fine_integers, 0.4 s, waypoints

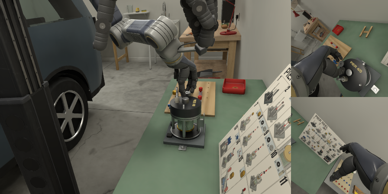R 368 -392 1248, 0 0 -100, 100 0 0, 96, tips 15 -12 123, 21 106 124, 4 106 125, -13 107 122, -28 104 102. L 448 23 996, 0 0 -100, -54 -84 0, 28, tips 15 -25 124, 24 -68 125, 6 -68 125, -10 -41 62, -22 -39 58. Base. Camera 387 -644 1288, -11 90 -42, 99 8 -8
36834,-39196,124820,-22189,-22200,17,9600,1493,-1203,12306,2112,10564,12424,394,10632,12533,-1255,10668,12163,-2816,10435,10223,44810,2346,99595,-30112,8893,17,2773,1538,-2540,12403,2379,-6798,12500,636,-6828,12471,-1034,-4144,6227,-2178,-3949,5782,0,0,0

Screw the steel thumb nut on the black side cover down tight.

36878,-39323,124768,-22189,-22193,7,9600,1492,-1201,12307,2112,10562,12425,393,10631,12533,-1256,10666,12164,-2816,10434,10224,44939,2176,99528,-30091,8920,36,2761,1531,-2577,12407,2375,-6739,12498,634,-6836,12467,-1030,-4040,6545,-2172,-3942,5945,0,3,-1
